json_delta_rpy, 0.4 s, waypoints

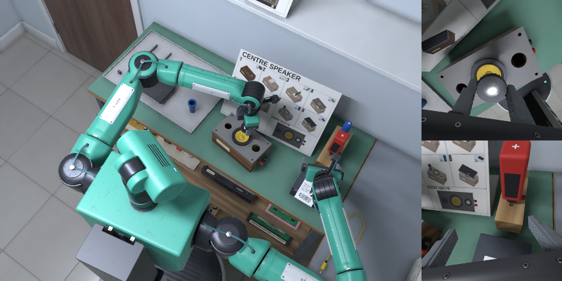R 496 -441 171, 75 14 -65, 19 -98 0, 110. L 528 -144 176, 0 1 -100, -85 -53 0, 45. Base. Camera -238 -324 1506, 43 19 -88, 41 -91 1

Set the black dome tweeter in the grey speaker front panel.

{"right": {"position": {"x": 0.1, "y": -0.2, "z": -0.1}}, "left": {"position": {"x": -21.4, "y": -36.3, "z": -32.3}, "rotation": {"roll": 0.1, "pitch": -0.4, "yaw": -3.4}, "grip": 0.37}, "base": {"forward": 0.0, "left": -0.1, "turn_left": 0.0}}
